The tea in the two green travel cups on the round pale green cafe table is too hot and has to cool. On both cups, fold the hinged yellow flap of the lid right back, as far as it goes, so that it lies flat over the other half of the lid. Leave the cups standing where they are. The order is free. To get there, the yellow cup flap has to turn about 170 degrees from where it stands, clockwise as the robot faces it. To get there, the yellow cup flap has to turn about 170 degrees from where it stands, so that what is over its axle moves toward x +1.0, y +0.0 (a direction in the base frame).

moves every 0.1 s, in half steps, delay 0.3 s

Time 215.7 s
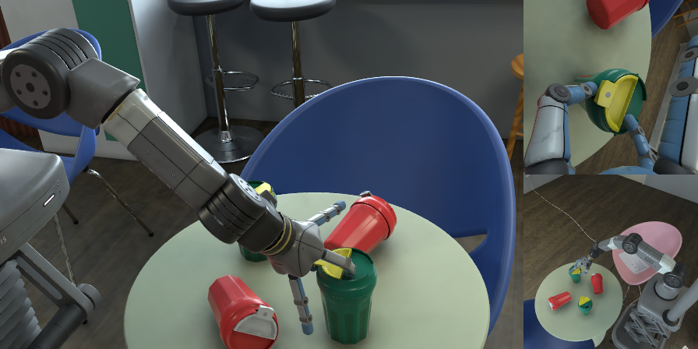C531 R508653432553576538578474443049t500469623i595500610m500531623r405500610e427567430

R498500502507500517500i495500504r505500504
R498502502507500517500t500506498i495500504m500492498r505500504
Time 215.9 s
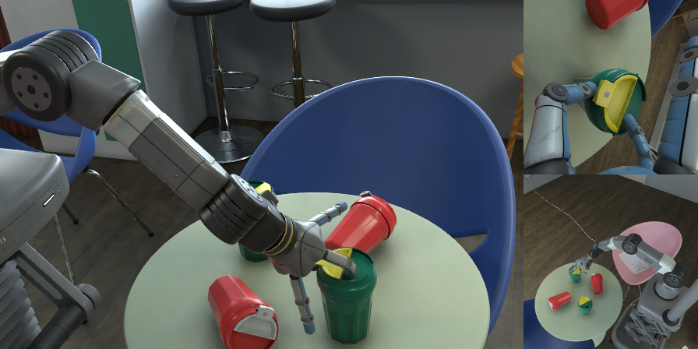C531 R508653432552576538578475442047t500469623i593500612m500530622r407500612e427568430

R498502502507500517500t500507498i494500504m500491498r506500504
R496502503507500517500t500505499
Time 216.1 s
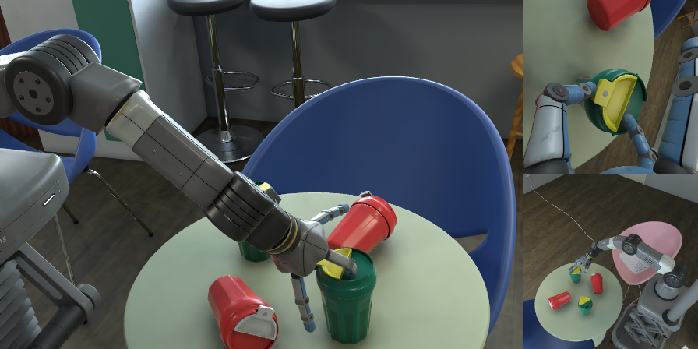C531 R508652432549578539579480442046t500470622i591500613m500529622r409500613e427570430

R494504503504500513500t500503499i498500501m500494499r502500501
Ri498500501r502500501
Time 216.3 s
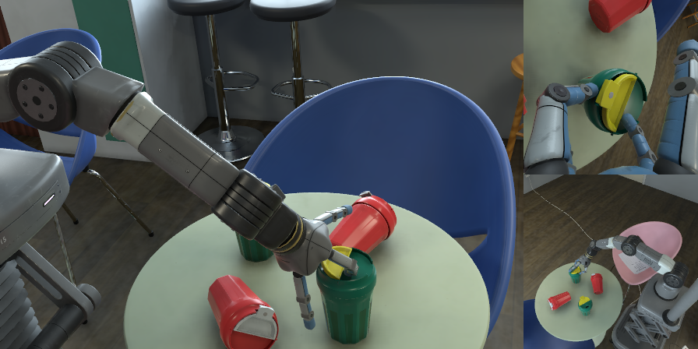C531 R509652432545580541580485442043t500472622i588500615m500528622r412500615e428572430

Ri498500501r502500501
R492506503t500503500
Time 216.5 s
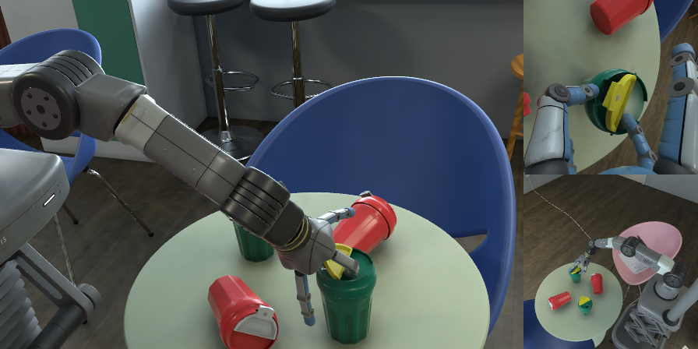C531 R509652432541581542581490441042t500473622i585500617m500528621r415500617e428574430

hold
hold
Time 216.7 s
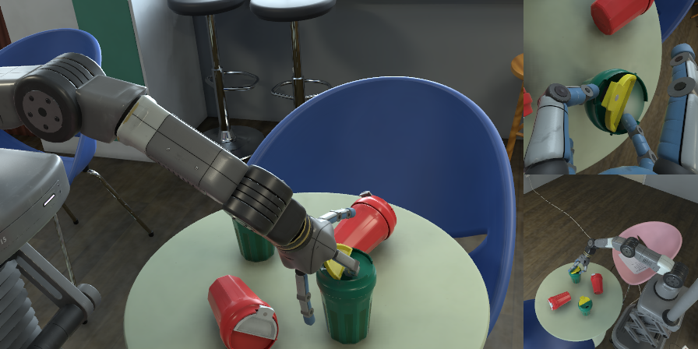C531 R509652432540581542581491441042t500473622i584500617m500528621r416500617e428575430

R496494503495500497500m500493499
R500480502490500489500
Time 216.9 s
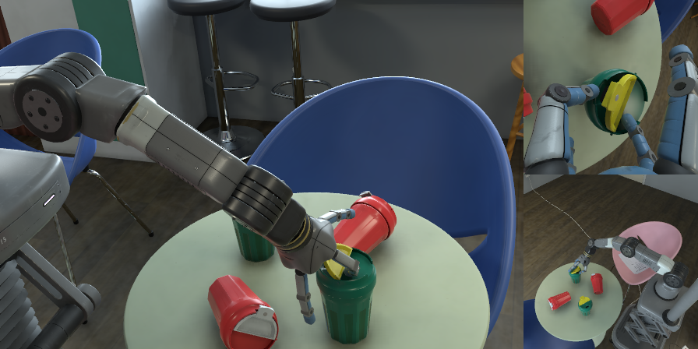C531 R509652432540581542581491441042t500473622i583500618m500528621r417500618e428575430

R508464499486502486500t500503499m500494499
R513458494486502486500t500496501i511500492m500506502r489500492
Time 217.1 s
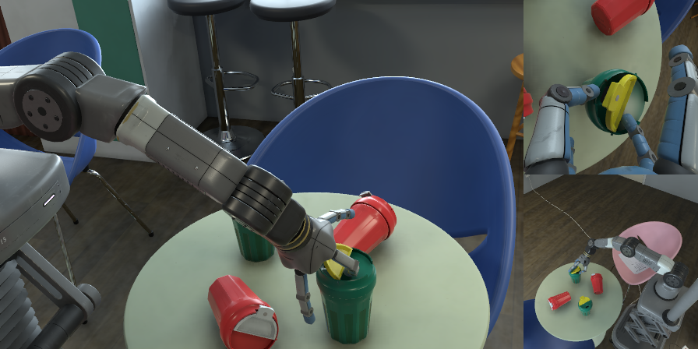C531 R508652432540581542581491442041t500474622i583500618m500528621r417500618e428575430

R520458489486502486500
R526462488486502486500i511500492r489500492
